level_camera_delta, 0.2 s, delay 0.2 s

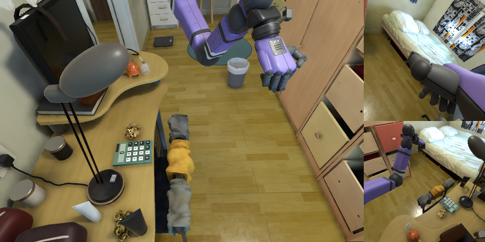R 231 355 420, 4 100 -3, 33 -4 -94, 0, tips 62 56 51, 18 51 120, 6 36 87, -9 32 79, -20 33 72. Base. Camera 1395, -5 75 66, 100 6 0

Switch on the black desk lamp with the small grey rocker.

R424539470485509492500t500500500i500500500m500500501r500500500l500500500
